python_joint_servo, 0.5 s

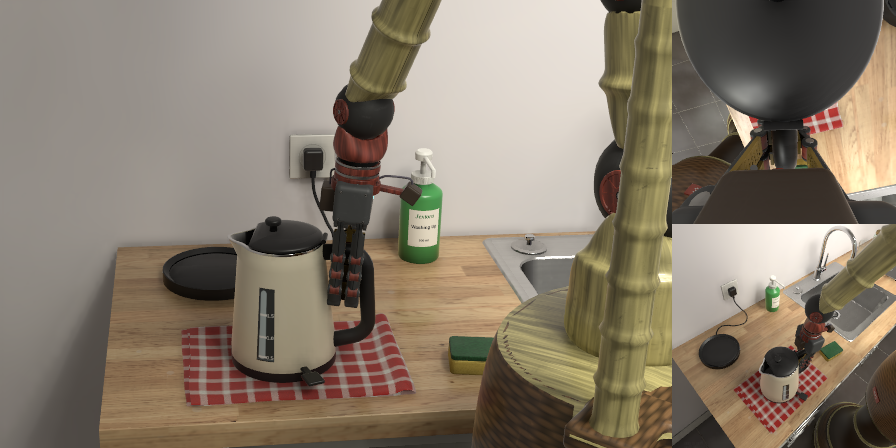R joints 12 10 43 100 8 24 -51, 509 -87 1034, 6 4 -100, 53 -85 -1, 17. Torso joints 409. Camera -362 1112 1746, 55 -74 -38, -80 -60 2
arm.servo_j([0.215, 0.166, 0.757, 1.746, 0.139, 0.422, -0.895])
arm.gripper.move(0.017)
torso.move(0.409)

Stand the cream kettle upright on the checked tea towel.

arm.servo_j([0.219, 0.169, 0.767, 1.744, 0.162, 0.409, -0.920])
arm.gripper.move(0.000)
